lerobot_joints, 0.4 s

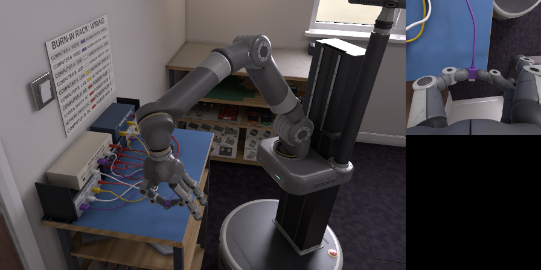R joints 4 30 26 84 -33 86 -146, 613 168 75, -9 6 -99, -80 58 11, 15, tips 0 -22 157, 30 97 176, 0 16 159, -30 95 176. Torso joints 534. Base. Camera 811 855 756, -34 -78 -52, -92 38 3
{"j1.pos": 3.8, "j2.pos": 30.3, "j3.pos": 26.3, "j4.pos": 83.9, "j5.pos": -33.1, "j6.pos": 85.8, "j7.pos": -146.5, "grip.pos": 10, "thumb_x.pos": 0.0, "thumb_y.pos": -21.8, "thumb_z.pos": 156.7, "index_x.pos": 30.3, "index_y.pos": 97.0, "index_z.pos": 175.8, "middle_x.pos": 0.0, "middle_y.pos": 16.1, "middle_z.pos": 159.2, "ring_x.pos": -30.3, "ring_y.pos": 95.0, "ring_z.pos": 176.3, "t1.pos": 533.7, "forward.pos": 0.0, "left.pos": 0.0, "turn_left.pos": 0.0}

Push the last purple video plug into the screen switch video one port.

{"j1.pos": -0.9, "j2.pos": 39.5, "j3.pos": 25.8, "j4.pos": 74.8, "j5.pos": -36.8, "j6.pos": 86.1, "j7.pos": -146.9, "grip.pos": 0, "thumb_x.pos": 0.0, "thumb_y.pos": -12.4, "thumb_z.pos": 152.2, "index_x.pos": 30.3, "index_y.pos": 96.6, "index_z.pos": 176.0, "middle_x.pos": 0.0, "middle_y.pos": 1.2, "middle_z.pos": 151.6, "ring_x.pos": -30.3, "ring_y.pos": 94.8, "ring_z.pos": 176.5, "t1.pos": 533.7, "forward.pos": 0.2, "left.pos": 0.0, "turn_left.pos": 0.0}
